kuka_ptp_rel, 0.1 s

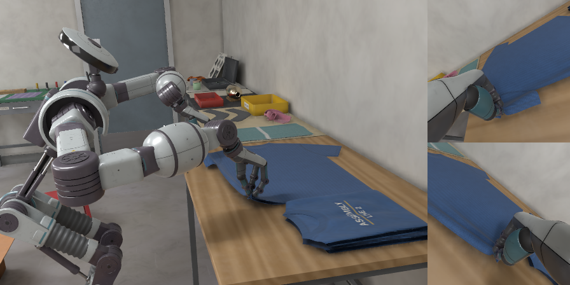R joints 68 85 -29 116 -105 59 -160, 671 -463 53, -1 0 -100, 98 19 0, 0, tips 19 48 153, 30 57 153, 5 63 154. L joints 133 38 -91 136 61 -99 105, 585 32 96, 0 0 -100, -99 -16 0, 0, tips 20 -50 154, 28 -67 155, 6 -63 154. Torso joints 274. Base. Camera 309 -1713 608, 18 94 -28, 98 -20 -5

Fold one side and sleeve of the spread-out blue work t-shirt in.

R: PTP_REL {A1 -0.03, A2 0.07, A3 0.01, A4 0.03, A5 0.03, A6 -0.06, A7 0.01}
L: PTP_REL {A1 0.04, A2 -0.04, A3 0.06, A4 -0.02, A5 0.06, A6 -0.05, A7 0.00}
